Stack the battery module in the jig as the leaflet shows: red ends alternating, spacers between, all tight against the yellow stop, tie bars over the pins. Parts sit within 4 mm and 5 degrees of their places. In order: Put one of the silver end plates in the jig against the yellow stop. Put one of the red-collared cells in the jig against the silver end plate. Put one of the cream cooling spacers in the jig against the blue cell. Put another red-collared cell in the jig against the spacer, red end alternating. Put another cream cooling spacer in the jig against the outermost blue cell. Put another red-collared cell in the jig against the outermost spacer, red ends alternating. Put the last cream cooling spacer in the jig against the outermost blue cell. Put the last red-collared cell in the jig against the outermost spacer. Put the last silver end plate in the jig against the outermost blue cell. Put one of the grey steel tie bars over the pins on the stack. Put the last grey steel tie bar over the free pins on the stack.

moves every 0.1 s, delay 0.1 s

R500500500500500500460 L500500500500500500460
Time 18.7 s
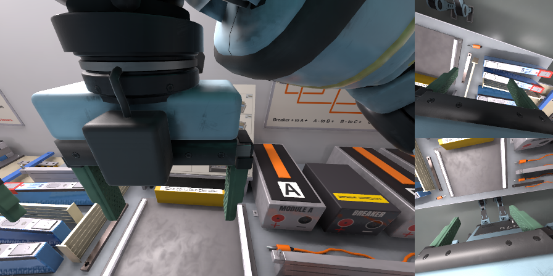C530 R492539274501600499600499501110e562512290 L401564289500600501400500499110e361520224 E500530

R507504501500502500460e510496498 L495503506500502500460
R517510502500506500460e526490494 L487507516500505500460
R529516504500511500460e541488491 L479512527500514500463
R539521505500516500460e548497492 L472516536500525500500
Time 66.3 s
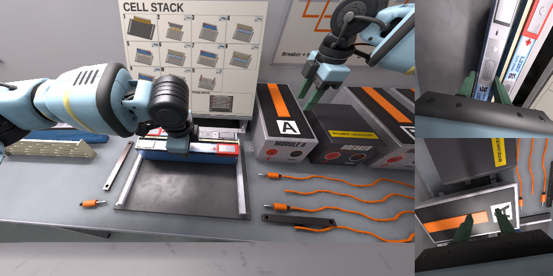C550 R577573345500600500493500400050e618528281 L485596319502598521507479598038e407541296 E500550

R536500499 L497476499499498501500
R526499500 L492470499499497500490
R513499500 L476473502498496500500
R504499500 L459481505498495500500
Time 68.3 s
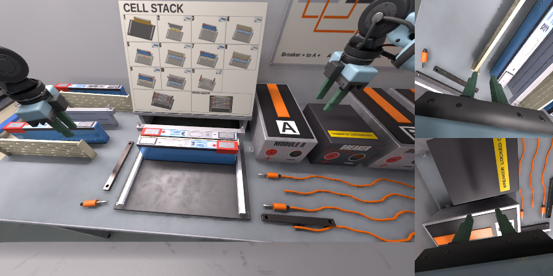C550 R591573345500600500493500400050e624529276 L389589331500600503468497595028e364541257 E500550

L451504507499495500500
L458503507499497500500
L467503505499498500500
L477502504499498501500
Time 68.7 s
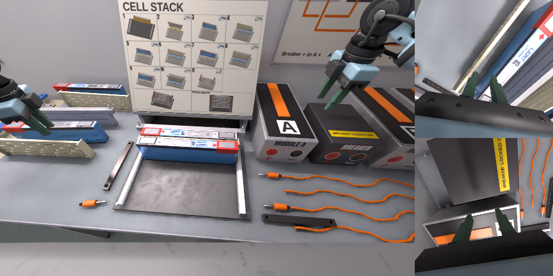C550 R591573344500600500493500400050e624529275 L369590334501600500463500593028e363541256 E500550

L488501502
hold
hold
L500500500
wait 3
L500500501
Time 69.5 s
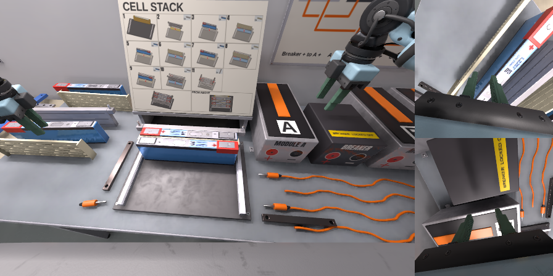C550 R591573344500600500493500400050e624529275 L364590334500600500461500592028e364541257 E500550

hold
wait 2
B500501499
B500504496
B499508492
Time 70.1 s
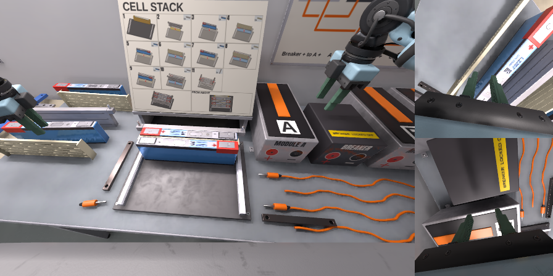C550 R591573344500600500493500400050e624529275 L364590335500600500461500592028e364541258 E500550

L499501500 B499512488
B498516484
R499500500 B498521480
B498524477
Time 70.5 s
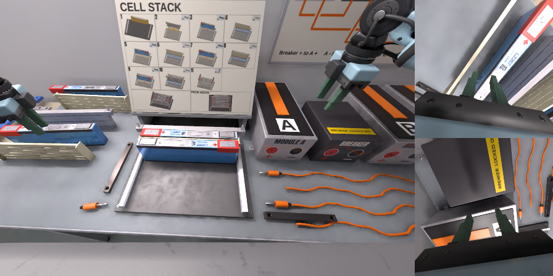C550 R590573344500600500493500400050e623529275 L364590335500600500461500592028e364541258 E500550

B498527474
B498530471
B498533468
B498535466
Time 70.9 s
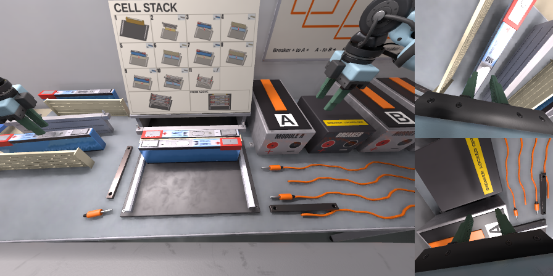C550 R590573344500600500493500400050e623529275 L364590335500600500461500592028e364541258 E500550

B498536465
B497537464
B497538462
B497539462
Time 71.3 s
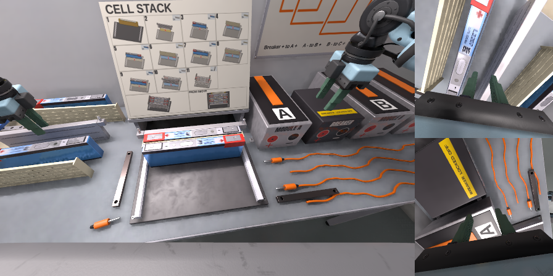C550 R590573344500600500493500400050e624529275 L364590335500600500461500592028e364541258 E500550

B498539463
B498538463
B498536464
B498535466
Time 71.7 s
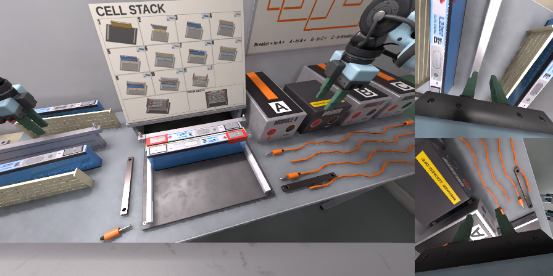C550 R590573344500600500493500400050e623529274 L364590335500600500461500592028e363541260 E500550

B498533468
B497530471
B498527473
B498524476
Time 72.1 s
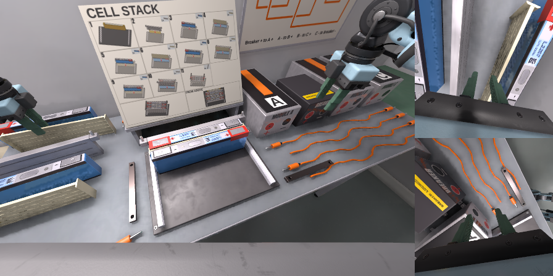C550 R591573344500600500493500400050e624529275 L364590335500600500461500592028e364541258 E500550

B498520480
B498516484
B499513488
B500509491
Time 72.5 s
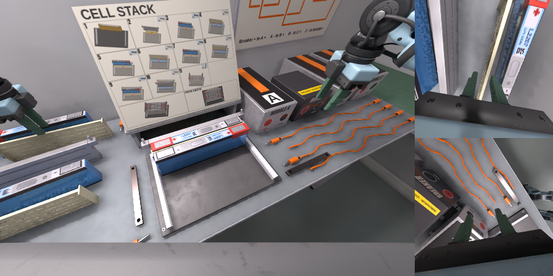C550 R591573344500600500493500400050e624529275 L364590335500600500461500592028e364541258 E500550

B500505496
hold
hold
hold
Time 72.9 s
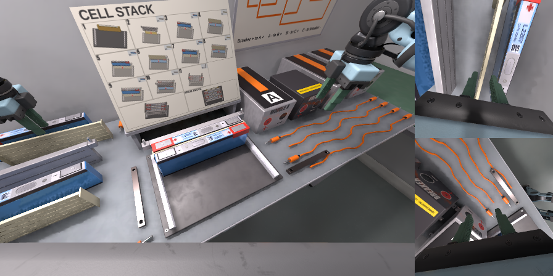C550 R591573344500600500493500400050e624529275 L364590335500600500461500592028e364541257 E500550

hold
hold
L500508500
L501516500
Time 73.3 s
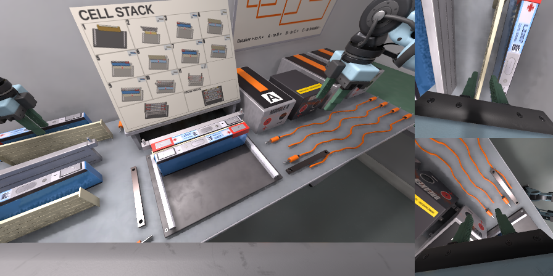C550 R590573344500600500493500400050e624529275 L364590335500600500461500592028e364541258 E500550

L501521500500499500500
L501521500
L500518500
L500514500
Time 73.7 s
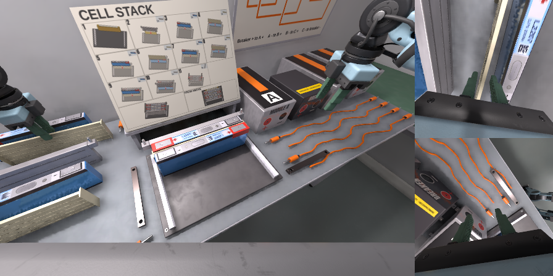C550 R590573344500600500493500400050e624529275 L364597335500600500460500592028e364543258 E500550

L500507500
hold
L500500500
L500500500500500500472
